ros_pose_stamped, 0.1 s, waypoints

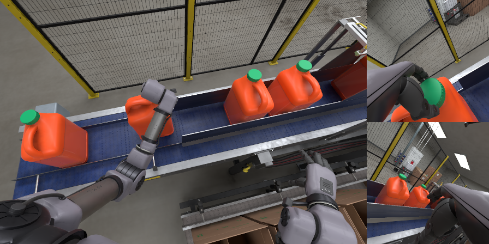R 461 -301 922, 43 0 -90, 90 0 43, 96, tips 15 -12 123, 26 105 124, 5 106 125, -16 106 122, -40 102 103. L 556 336 819, 0 0 -100, -73 -69 0, 62, tips 15 -10 124, 24 -88 125, 5 -87 125, -12 -43 56, -28 -40 50. Base. Head 26 66. Camera 214 26 1497, 37 18 -91, 43 -90 0
right_pose: {position: {x: 0.4606, y: -0.3015, z: 0.9220}, orientation: {x: 0.690, y: 0.690, z: 0.156, w: 0.154}}
right_gripper: {position: 0.0960}
right_thumb: {thumb_x: 0.0151, thumb_y: -0.0121, thumb_z: 0.1230}
right_index: {index_x: 0.0259, index_y: 0.1055, index_z: 0.1244}
right_middle: {middle_x: 0.0050, middle_y: 0.1064, middle_z: 0.1253}
right_ring: {ring_x: -0.0161, ring_y: 0.1062, ring_z: 0.1217}
right_little: {little_x: -0.0397, little_y: 0.1021, little_z: 0.1032}
left_pose: {position: {x: 0.5563, y: 0.3359, z: 0.8187}, orientation: {x: -0.918, y: 0.396, z: 0.000, w: 0.001}}
left_gripper: {position: 0.0622}
left_thumb: {thumb_x: 0.0151, thumb_y: -0.0103, thumb_z: 0.1243}
left_index: {index_x: 0.0242, index_y: -0.0879, index_z: 0.1254}
left_middle: {middle_x: 0.0050, middle_y: -0.0871, middle_z: 0.1249}
left_ring: {ring_x: -0.0118, ring_y: -0.0429, ring_z: 0.0559}
left_little: {little_x: -0.0277, little_y: -0.0400, little_z: 0.0505}
base: {forward: 0.0000, left: 0.0000, turn_left: 0.000}
head: {pan: 0.450, tilt: 1.151}

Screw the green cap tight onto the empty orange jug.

right_pose: {position: {x: 0.4604, y: -0.3017, z: 0.9213}, orientation: {x: 0.687, y: 0.692, z: 0.158, w: 0.158}}
right_thumb: {thumb_x: 0.0150, thumb_y: -0.0120, thumb_z: 0.1231}
right_index: {index_x: 0.0259, index_y: 0.1054, index_z: 0.1244}
right_middle: {middle_x: 0.0050, middle_y: 0.1063, middle_z: 0.1253}
right_ring: {ring_x: -0.0161, ring_y: 0.1062, ring_z: 0.1218}
right_little: {little_x: -0.0397, little_y: 0.1020, little_z: 0.1032}
left_pose: {position: {x: 0.5553, y: 0.3359, z: 0.8139}, orientation: {x: -0.761, y: 0.649, z: 0.000, w: -0.003}}
left_gripper: {position: 0.0478}
left_thumb: {thumb_x: 0.0197, thumb_y: -0.0535, thumb_z: 0.1123}
left_index: {index_x: 0.0223, index_y: -0.0645, index_z: 0.1225}
left_middle: {middle_x: 0.0050, middle_y: -0.0637, middle_z: 0.1200}
left_ring: {ring_x: -0.0116, ring_y: -0.0421, ring_z: 0.0557}
left_little: {little_x: -0.0273, little_y: -0.0392, little_z: 0.0513}
base: {forward: -0.0001, left: -0.0006, turn_left: -0.001}
head: {pan: 0.462, tilt: 1.147}
